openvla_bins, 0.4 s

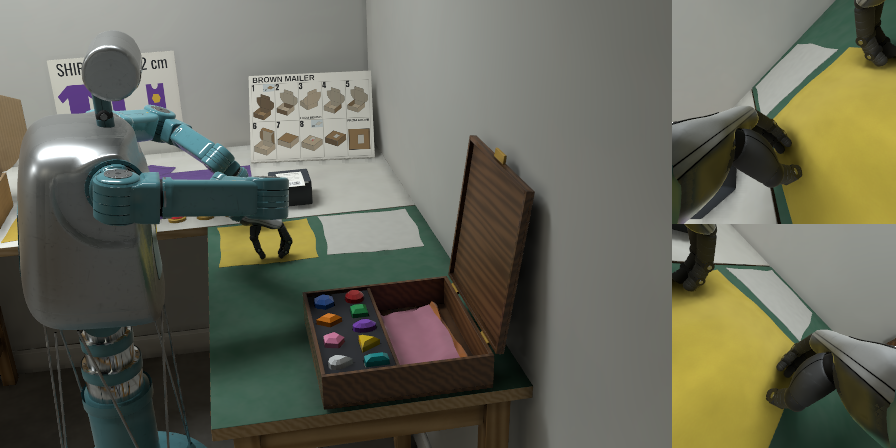R -164 73 2019, 9 90 42, 98 -15 11, 31, tips 15 25 124, 21 70 126, 4 70 125. L -193 -3 2192, 8 91 41, -98 14 -11, 31, tips 15 -24 125, 21 -70 126, 4 -70 126. Base. Camera 899, -5 -91 -41

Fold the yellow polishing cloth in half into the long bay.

128 128 128 128 128 128 59 127 131 128 128 125 129 128 125 129 128 129 129 128 128 128 42 128 118 125 127 135 126 128 131 126 128 128 128
